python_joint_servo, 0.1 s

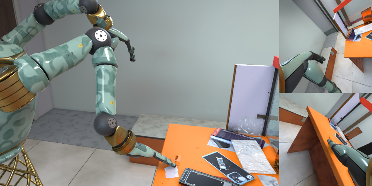R joints 115 -9 -31 134 -21 54 42, 341 -291 651, 0 0 -100, 94 -34 0, 26, tips 47 87 63, 22 121 81, 3 130 85. L joints 132 -2 81 73 97 82 -106, 423 -55 927, 0 0 -100, -100 0 0, 81, tips 13 10 103, 18 -89 104, 3 -89 105. Torso joints 492. Camera 36 -700 1070, 55 77 -33, 81 -59 -1
right.servo_j([2.010, -0.152, -0.540, 2.334, -0.372, 0.947, 0.739])
right.gripper.move(0.026)
right.move_thumb(0.047, 0.087, 0.063)
right.move_index(0.022, 0.121, 0.081)
right.move_middle(0.003, 0.130, 0.085)
left.servo_j([2.295, -0.039, 1.408, 1.273, 1.693, 1.435, -1.845])
left.gripper.move(0.081)
left.move_thumb(0.013, 0.010, 0.103)
left.move_index(0.018, -0.089, 0.104)
left.move_middle(0.003, -0.089, 0.105)
torso.move(0.492)

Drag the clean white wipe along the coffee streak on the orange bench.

right.servo_j([2.010, -0.150, -0.541, 2.331, -0.376, 0.943, 0.740])
right.gripper.move(0.025)
right.move_thumb(0.047, 0.088, 0.063)
right.move_index(0.022, 0.122, 0.080)
right.move_middle(0.003, 0.128, 0.085)
left.servo_j([2.295, -0.039, 1.408, 1.271, 1.693, 1.434, -1.846])
